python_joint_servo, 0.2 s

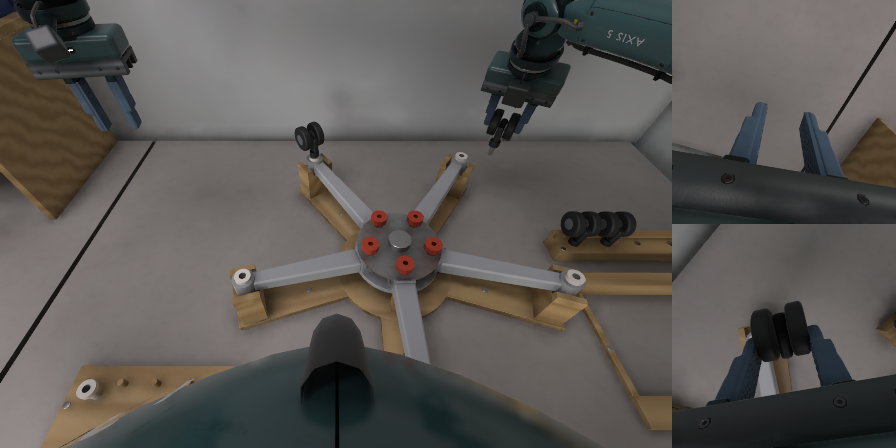R joints 99 36 -102 62 -95 78 58, 644 -317 206, 26 -16 -95, -52 -85 0, 45. L joints 103 48 -92 76 96 -100 36, 536 330 272, 0 1 -100, -15 99 0, 33. Torso joints 403. Base. Head 0 49. Camera 107 0 528, 65 0 -76, 0 -100 0
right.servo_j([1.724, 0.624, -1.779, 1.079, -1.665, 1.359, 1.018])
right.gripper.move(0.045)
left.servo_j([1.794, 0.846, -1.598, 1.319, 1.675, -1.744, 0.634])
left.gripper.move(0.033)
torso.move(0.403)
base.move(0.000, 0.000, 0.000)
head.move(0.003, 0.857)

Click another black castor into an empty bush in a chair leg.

right.servo_j([1.700, 0.486, -1.773, 0.951, -1.670, 1.367, 1.094])
right.gripper.move(0.034)
